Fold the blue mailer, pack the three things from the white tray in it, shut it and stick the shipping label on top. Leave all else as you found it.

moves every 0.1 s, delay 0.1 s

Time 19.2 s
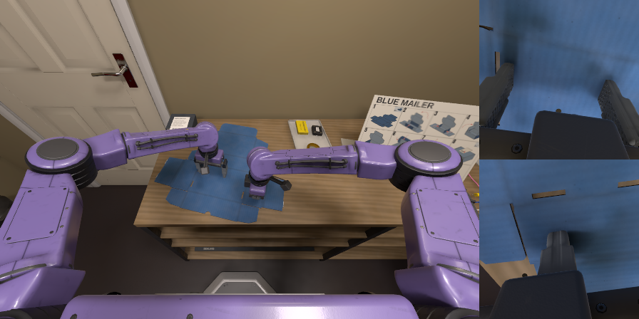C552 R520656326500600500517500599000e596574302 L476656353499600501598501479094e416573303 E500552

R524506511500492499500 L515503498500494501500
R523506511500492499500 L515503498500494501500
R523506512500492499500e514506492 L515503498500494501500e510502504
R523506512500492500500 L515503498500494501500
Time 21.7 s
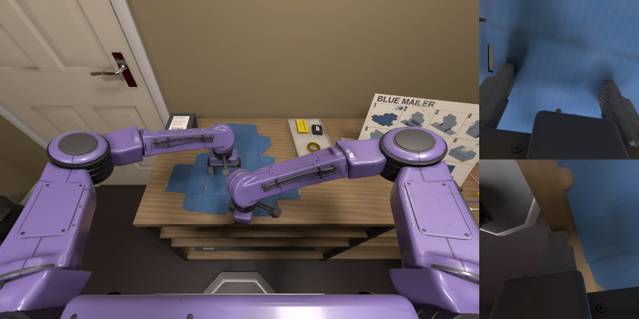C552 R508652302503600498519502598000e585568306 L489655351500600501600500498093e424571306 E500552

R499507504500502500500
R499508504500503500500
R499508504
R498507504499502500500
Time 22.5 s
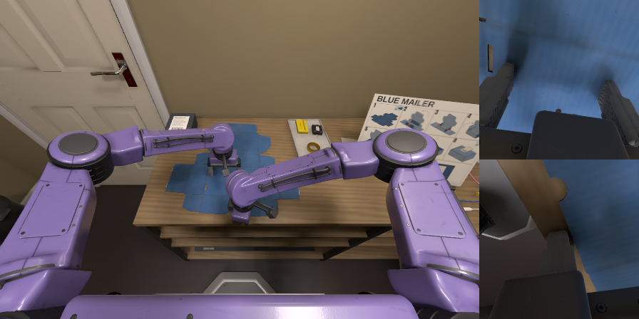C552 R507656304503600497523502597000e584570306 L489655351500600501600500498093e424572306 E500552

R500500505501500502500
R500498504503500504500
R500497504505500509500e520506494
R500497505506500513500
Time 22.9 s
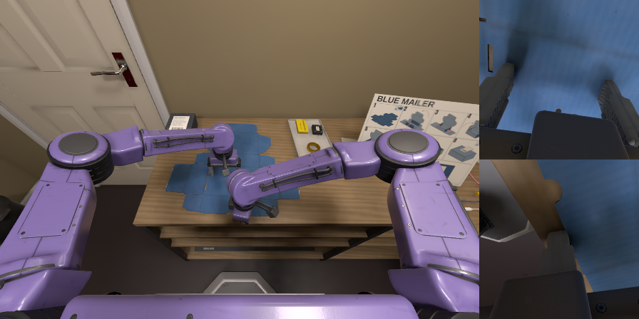C552 R507655305501600499523501597000e585570306 L489655351500600501600500498093e425571306 E500552

R500498505507500516500
R500498505507498516500
R501498505506492513500
R501498505506486508500
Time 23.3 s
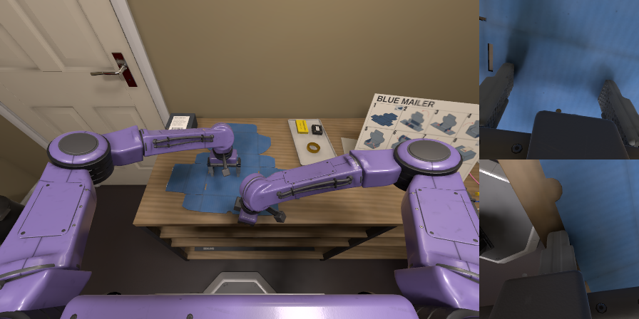C552 R507655305483598507522497597000e596573302 L489655351500600501600500499094e424571306 E500552

R501497505507483504500
R501496504508482501500e510502495
R501494505507483501500
R501491505507485500500
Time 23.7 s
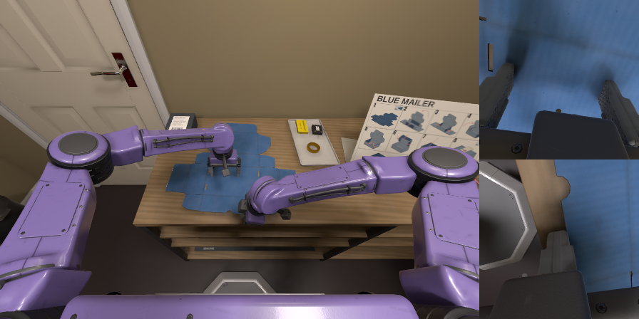C552 R508654306474596510504491599000e601575299 L489655351500600501600500499094e424571306 E500552

R501487508507487501500
R500482511508490501500
R500479516507494501500
R500477522506498501500
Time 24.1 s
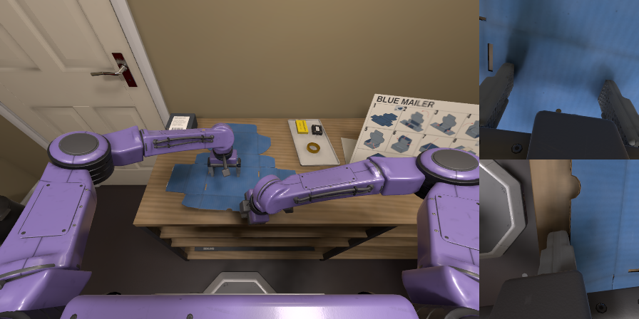C552 R508650307472595513487483598000e604574298 L489655351500600501600500499094e424572306 E500552

R501478529503503501500e504490497
R501480535499507500500e499491500
R501488541496509500500e494496503
R502498544494510500500e492499505
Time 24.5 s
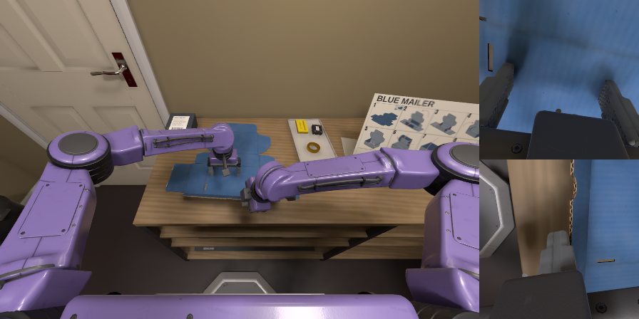C552 R509641315472594517489479597000e605569297 L489655352500600501600500499094e424571306 E500552

R502509544493510500500e489505507
R502516540492510500500e487508508
R502520533493509500500e489511507
R502521524494507500500e490512506
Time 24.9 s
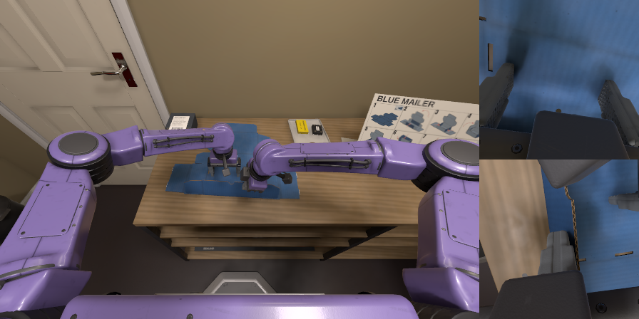C552 R509641329474596512501488599000e601569299 L489655351500600501600500499094e424571306 E500552

R501515514
R501509507499502500500
hold
hold
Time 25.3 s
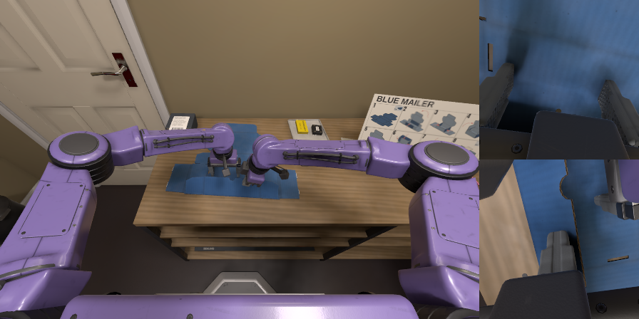C552 R509646335474596509507493599000e599572301 L489655352500600501600500499094e425572306 E500552

hold
hold
hold
hold
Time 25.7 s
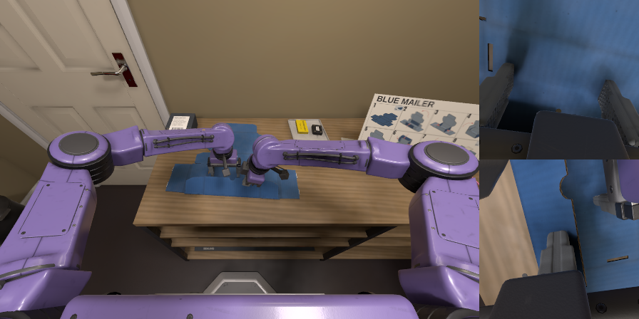C552 R509646335474596509508493599000e599572301 L489655352500600501600500499094e425572306 E500552

R501505503
hold
hold
R505486494
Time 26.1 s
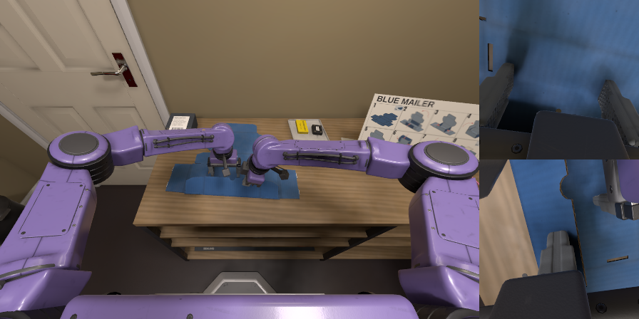C552 R509646335474596509508493599000e599572301 L489655352500600501600500499094e425572306 E500552

R511468485500500498500
R522462474503501495500e521473485
R531470466505501491500e525475481
R538483461507501487500e524477480
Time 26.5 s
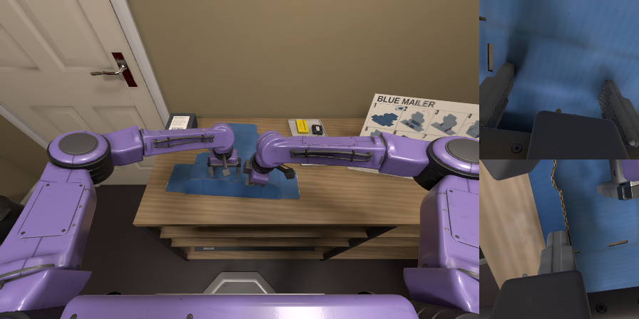C552 R513637329477597510508491599000e603566297 L489655351500600501600500499094e425571306 E500552

R541494460508501485500e521479481
R541506462509501485500e514488485
R538519468508501486500
R526535483505501490500
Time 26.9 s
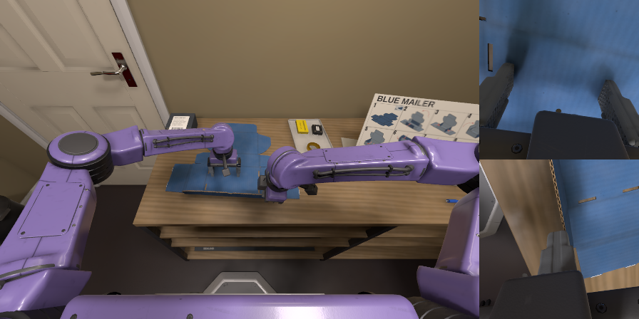C552 R527634315493597521507479598000e611559291 L489655351500600501600500499094e424571306 E500552

R514546500
R505541516e493523509
R504526526500500499500
R508511529
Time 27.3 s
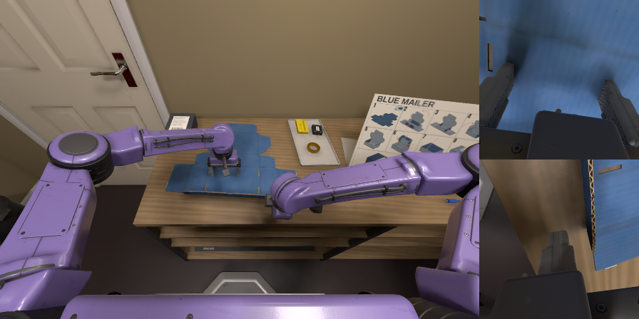C552 R534647312501597526506474596000e611564292 L489655351500600501600500499094e424571306 E500552

R511503528
R505498528
R496495530500500501500
R483493529500499503500e489501509
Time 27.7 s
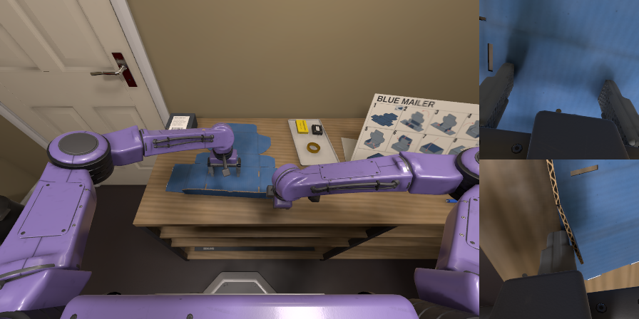C552 R536650322502597526506474596000e612566292 L489655351500600501600500499094e424571306 E500552

R475493525500498506500
R472493523501498508500
R472493521501498509500
R471497511501498509500
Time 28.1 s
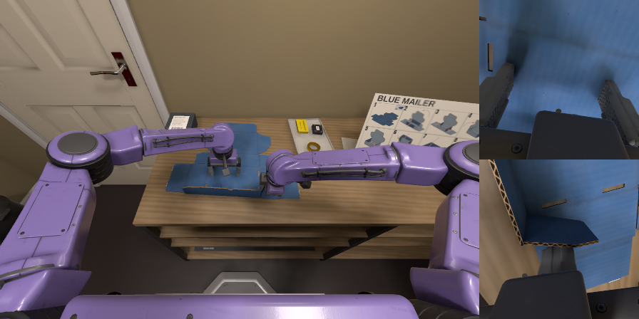C552 R529647332496597526506474596000e607566295 L489654351500600501600500499094e424571306 E500552

R469503498501497510500e492508506
R471507486501497510500e497513503
R475510480500497510500e502515500
R485508485500498507500
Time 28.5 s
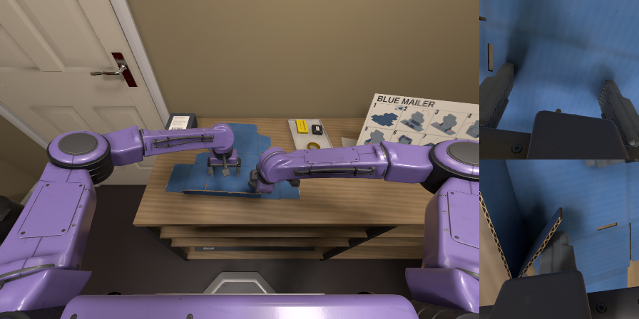C552 R518647332483595527506474596000e604569297 L489655351500600501600500499094e424571306 E500552

R493505493
hold
hold
hold
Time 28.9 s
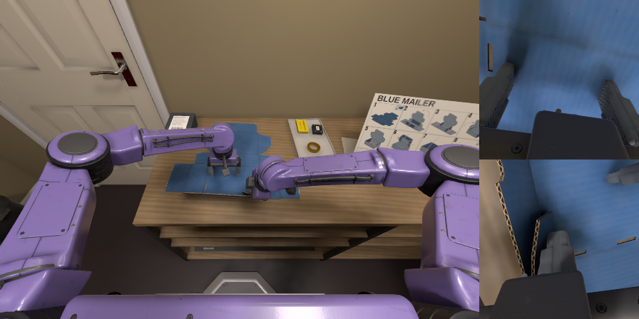C552 R514648328477594527506474596000e605571297 L489654351500600501600500499094e424571306 E500552

hold
hold
R501502502
R501502503
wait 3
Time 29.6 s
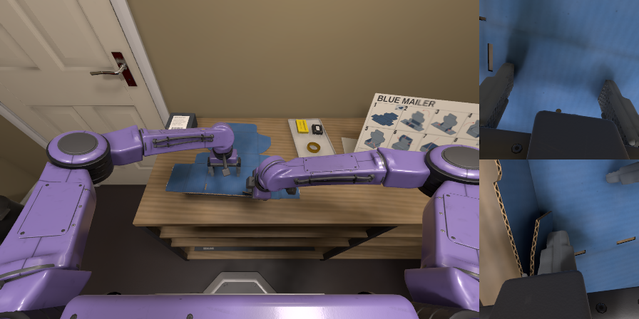C552 R514648328477594527506474596000e605571297 L489655351500600501600500499094e424571306 E500552

R524498505500501497500
R547495509499503495500
R559493516497511495500e533491474
R554494523494520496500e522494481
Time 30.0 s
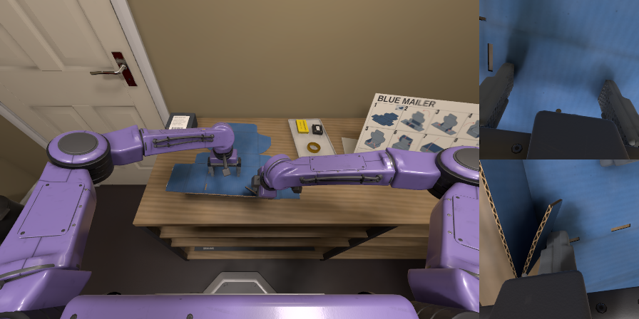C552 R522647329480594527506474596000e610569293 L489654351500600501600500499094e425571306 E500552

R540495530492529498500e506493494
R527497533491534499500e492492506
R517497534490537500500e484491513
R514498533490538500500e481493515
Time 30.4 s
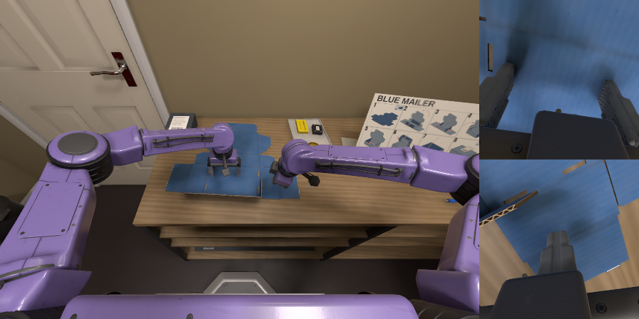C552 R538645339491597523536481591000e614567290 L489655351500600501600500499094e424571306 E500552

R513497533490538500500e480494515
R512498533491537500500e479496515
R512498533491537500500
R512499533491537500500
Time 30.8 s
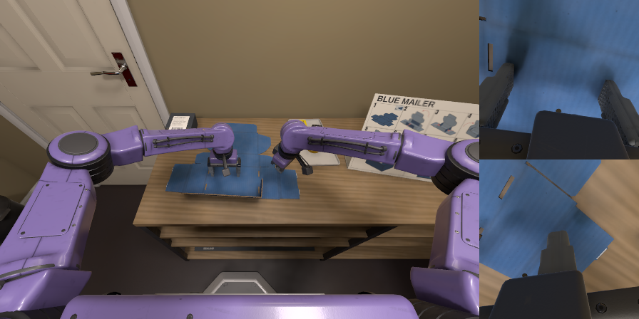C552 R543644351500599513575492565000e607565295 L489655351500600501600500499094e424571306 E500552

R511501533491537500500
R509507531492535501500e474508515
R506521522494526501500
R502532513497515500500
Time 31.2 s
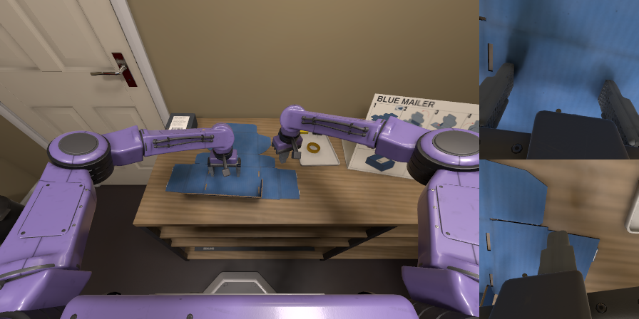C552 R547645362503600500597497524000e597565301 L489655351500600501600500499094e425571306 E500552

R500530506499506500500
R499519503
R500511502
R499509501
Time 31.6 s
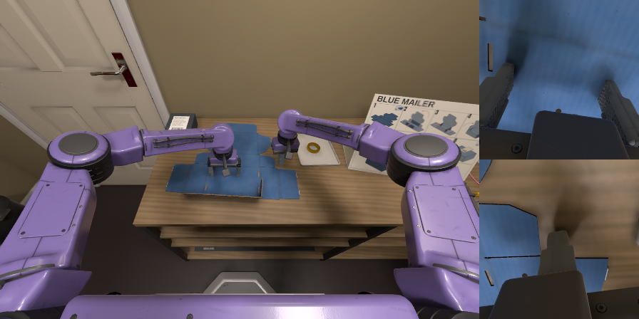C552 R547654365502600497599498511000e592570303 L489655351500600501600500499094e424571306 E500552

R497506502
R494503502
R491502502
R491502502
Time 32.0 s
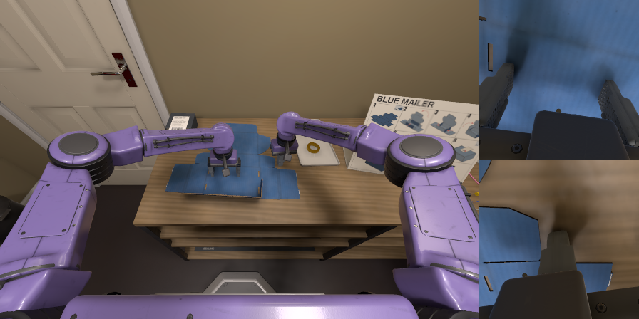C552 R546656366502600497599498511000e591571304 L489655351500600501600500499094e424572306 E500552

R493501502501500501500
R496499502504500502500
R498498502509500504500e519497492
R498498502514500505500
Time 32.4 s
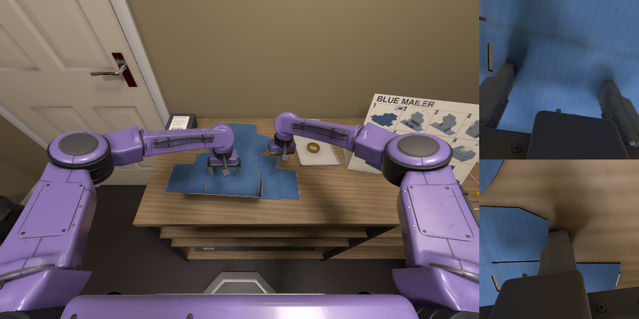C552 R544656366502600499599499511000e590571304 L489655351500600501600500499094e424572306 E500552

R498499502516500505500
R498498501516502505500
R497498501513507505500
R496498500508513506500
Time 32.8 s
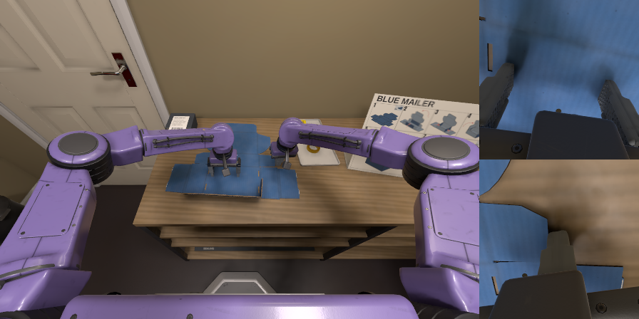C552 R544655366496598518600502510000e599568300 L489655351500600501600500499093e424571306 E500552

R497498500504517507500e508497495
R497497500502518508500
R497495500501517507500
R496492501500515507500
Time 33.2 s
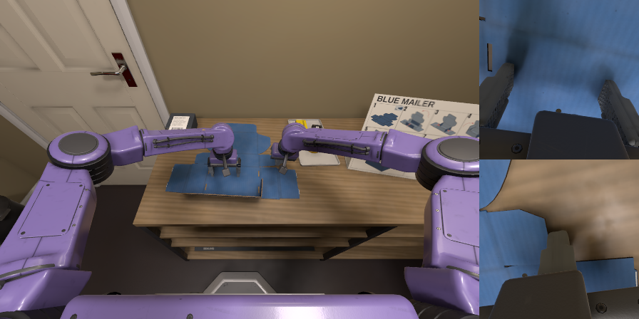C552 R543654365493596527599509491000e603567298 L489655351500600501600500499093e424571306 E500552

R493487501499512508500
R489482502498507510500e507497495
R483478503496501511500e506501496
R476478503493495512500
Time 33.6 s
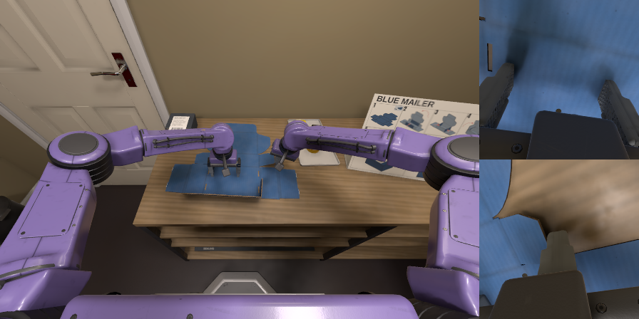C552 R542649365489595528595519475000e604565297 L489655351500600501600500499093e424572306 E500552

R469482504491490511500
R464488504489487510500
R461497504490486508500
R461507504492487507500e472520516
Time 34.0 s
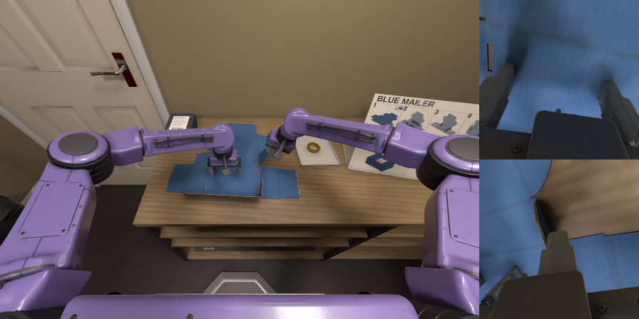C552 R532642366473595516594529482000e601566299 L489655351500600501600500499093e424571306 E500552

R464516504495489506500
R469523504496492506500
R477527503
R484526502
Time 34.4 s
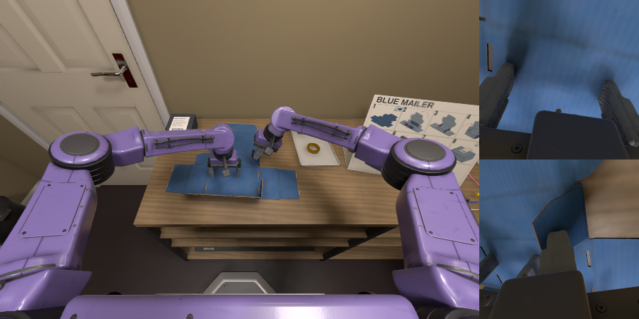C552 R518646367464593503593536493000e591574304 L489656351500600501600500499093e425572306 E500552

R492518502
hold
hold
hold
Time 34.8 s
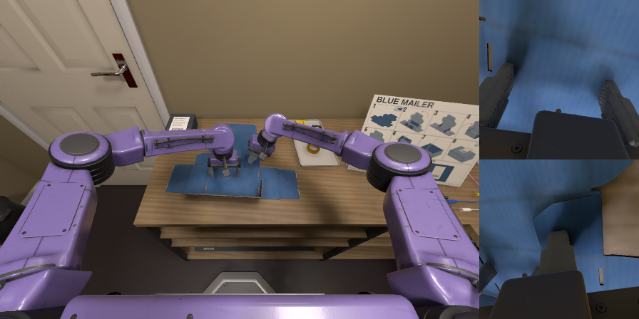C552 R514653367463593502593537494000e587578305 L489656351500600501600500499093e425572306 E500552

R500477501500500500510 L498494500
R499456499501500498535e508475498 L496479501499501502485e496489498
R495454491505501491500e505465498 L486470507499503502500e489487495
R491471480509502484534e497463498 L476471511500504501479
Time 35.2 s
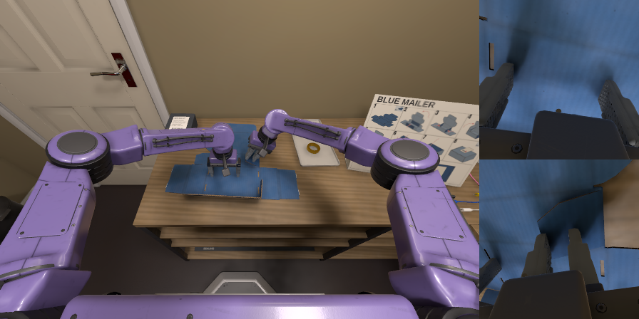C552 R514646366463593503593537494034e588573304 L488653350499600500600501499082e424570304 E500552

R489489475512503480500e487463500 L466482516499505500500
R489502474512503479528e478469502 L461491520499506500483
R489514475511502480500 L459497522499506500500
R489523475510502483500 L460498521499507501482
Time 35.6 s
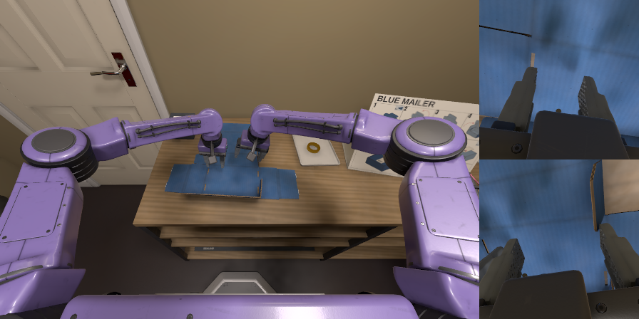C552 R511638359485598516599516495093e585560304 L478645356498600499600501493044e418567303 E500552

R490531478507501489500 L460498520499507501500
R491535483 L461497520499507500483e489507496
R495529491 L460498521499506500500
R498520496 L462501521499506500492
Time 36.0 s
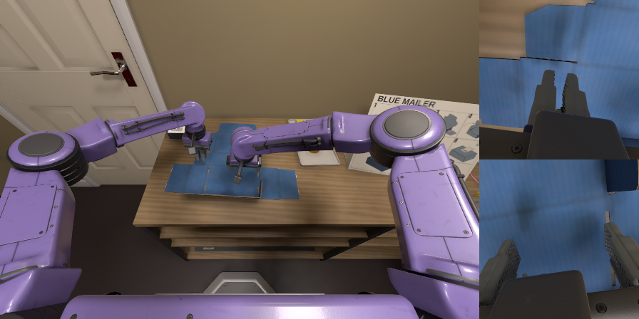C552 R507648351501597526600500494093e575557306 L463643364498600498599502484008e413568301 E500552

R500511500500500500500 L468508517500505501500
R500509499 L477516512500504501500
R500508500 L488523506
R500509500e498508502 L496526503
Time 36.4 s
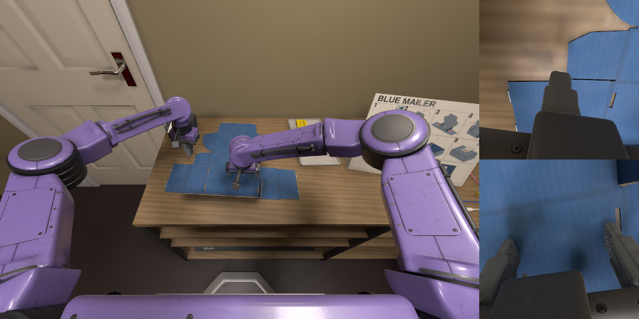C552 R506654350502597526600500494093e573560306 L450646370498600497597502477000e412571301 E500552

R500510500e499509502 L500519502
L501510501
hold
hold
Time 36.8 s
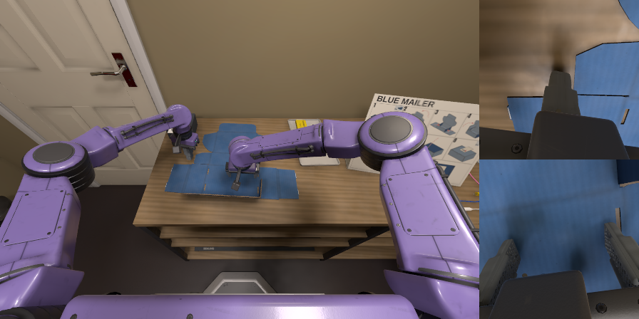C552 R506654350502596527600500494093e573561307 L449653371497600497597502476000e413575302 E500552

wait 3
L500502502
L499502503
hold
L500502502
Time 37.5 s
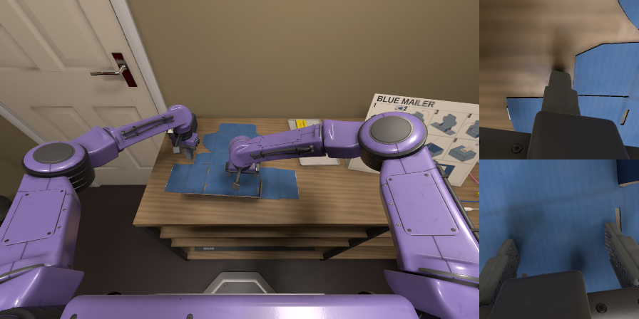C552 R506654350502596526600500494093e573561307 L449653371497600497597502476000e413575302 E500552

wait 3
L499504501
L499506501
L498508501
L499508501e499507499
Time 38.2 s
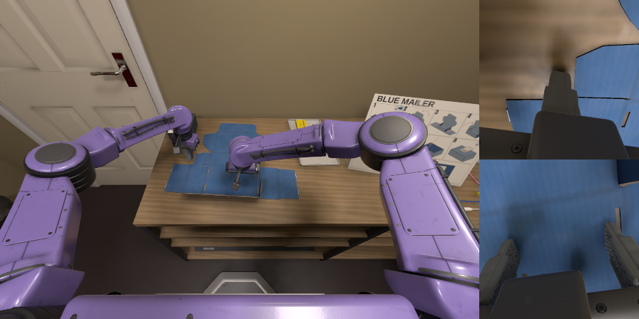C552 R506654350502596526600500494093e573561307 L449654371497600497597502476000e413575302 E500552

L502506501
L506504501
L509502501
L509502501500500499500
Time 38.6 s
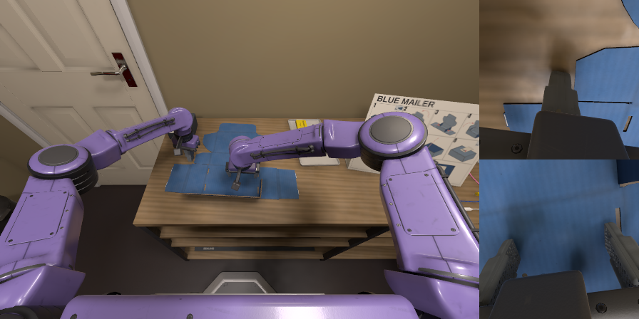C552 R506654350502596527600500494093e573561307 L450656371497600497597502476000e414577302 E500552

L506500501501500498500
L505499501504500496500
L505498501508500495500
L504498501513500493500
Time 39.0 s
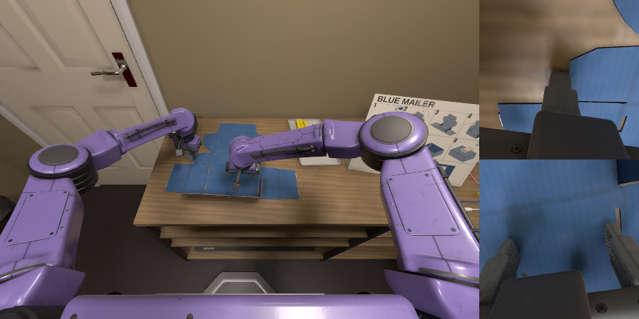C552 R507654350502596526600500494093e573561307 L451655371498600499597502477000e413577302 E500552

L504498501515500492500
L505498501515498492500
L505498500512493493500
L505498499508487493500e486500491
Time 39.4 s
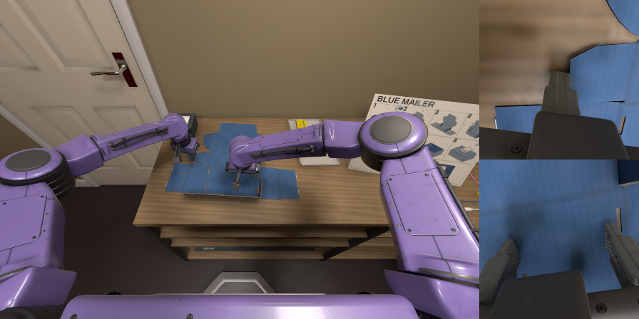C552 R507654350502596526600500494093e573561307 L452655372506598517598498478000e403575297 E500552

L505498499503483492500e491501494
L505497499500482491500e493501495
L505495500500483492500
L506492500500485493500
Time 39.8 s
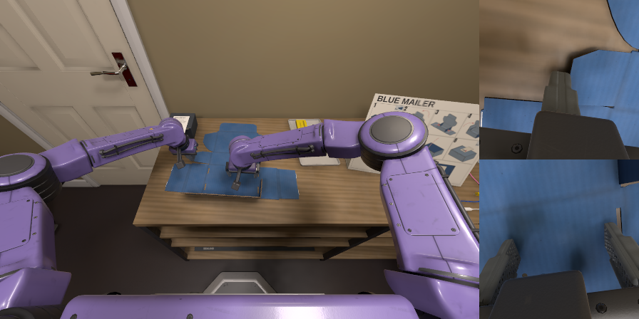C552 R506654350502596526600500494093e573561307 L452653371509596526600491497000e399574294 E500552

L509486500498489491500
L513481500496493489500
L519478500494499489500
L525478500492505489500
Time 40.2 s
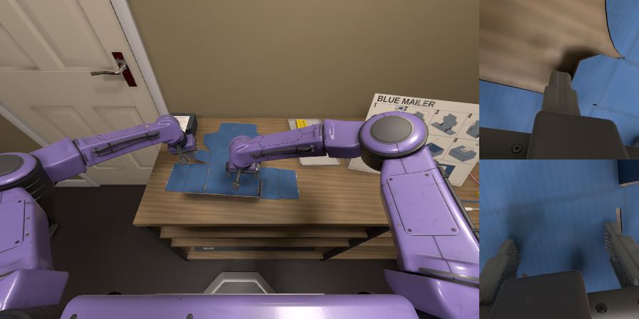C552 R507654350502596527600500494093e573561307 L454648371515595526597481512000e397572293 E500552

L533483499490510490500e514504511
L537488499488512492500
L539497499489514493500
L539506499491513494500
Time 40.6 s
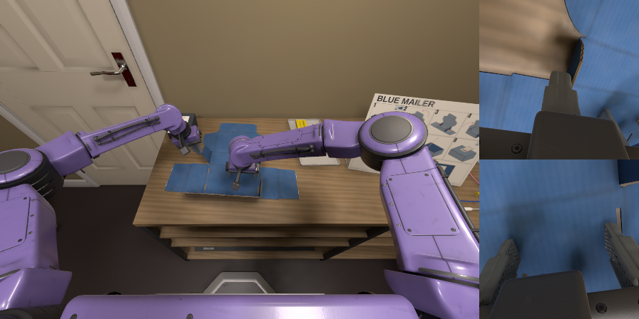C552 R506654350502596527600500494093e573561307 L464641370528595513595471506000e402573296 E500552

L536516500493511494500
L531523500496508495500
L523527500498504497500e518519506
L516526500
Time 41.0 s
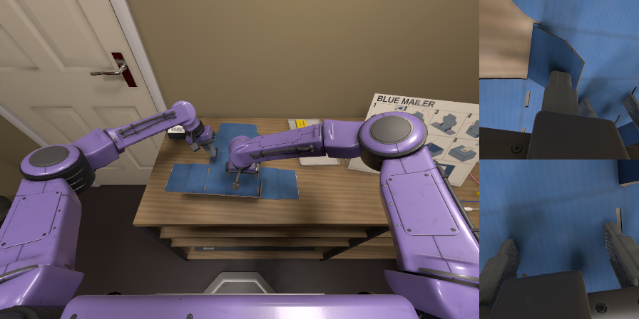C552 R506654350502596526600500494093e573561307 L478645369536593499593464495000e413577302 E500552

L508518500
L503509501
hold
hold
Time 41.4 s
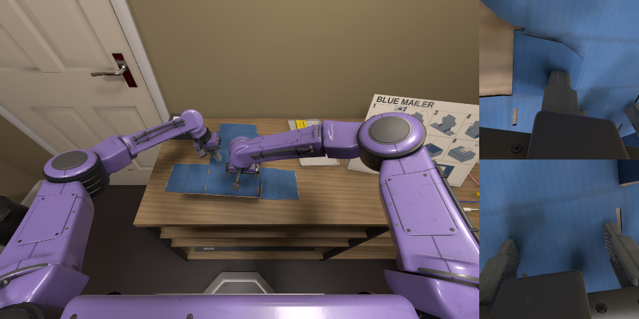C552 R506655350502596527600500494093e573561307 L482653369537593498593463494000e416582303 E500552

hold
hold
L494478502
L486457501500502500500
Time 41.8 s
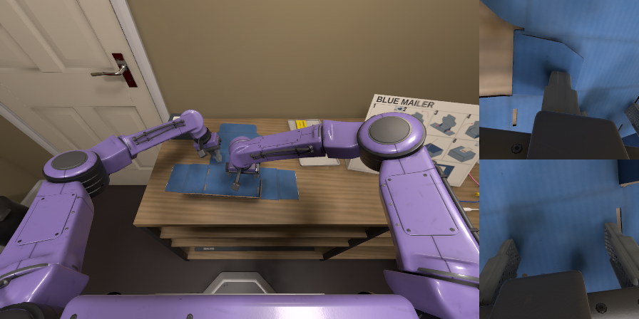C552 R506655350502596526600500494093e573561307 L482652369537593498593463494000e416582303 E500552

L476448494504509502500e474475491
L469458483507518505500e466479483
L464475474511526508500e462486479
L462489469513532509500e461491475
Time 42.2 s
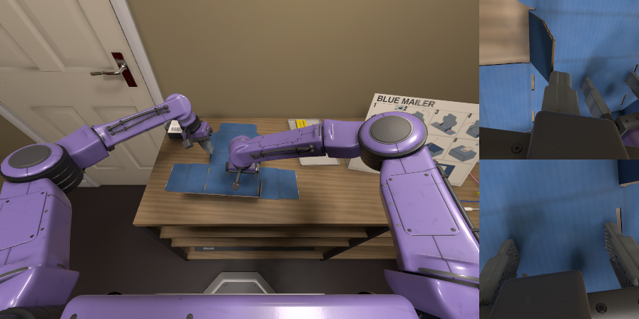C552 R506654350502596526600500494093e573561307 L473635365533594499592467479000e407574299 E500552

L461498466514535510500e461498472
L461500466514535510500
L462500466514535511500
L465501464513535511500
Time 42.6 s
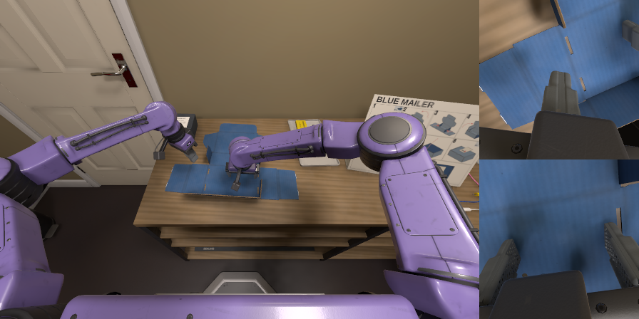C552 R506655350502596526600500494093e573561307 L459634352522597506577486438000e393572289 E500552

L474501460513535512500
L484500456512535512500e475503466
L496500450511535513500e481503471
L506501446510535515500e486503478
